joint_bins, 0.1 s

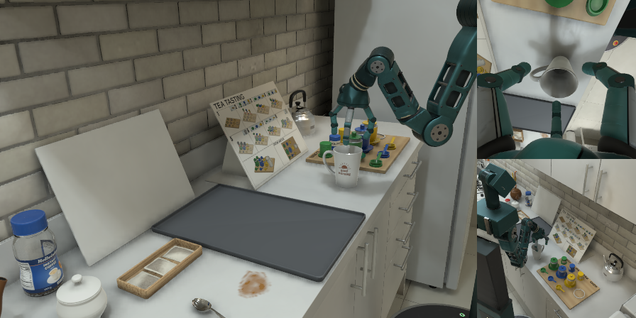R joints -10 12 135 -37 -113 -148, 420 -4 153, 8 -1 -100, -69 72 -6, 94, tips 0 -55 152, 48 28 152, -48 28 153. Torso joints 777. Base. Camera 610 1269 539, 11 -93 -34, -99 -10 -5

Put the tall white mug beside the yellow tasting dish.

124 128 125 128 130 129 163 128 128 128 128 128 128 128 128 128 128 128 128 128
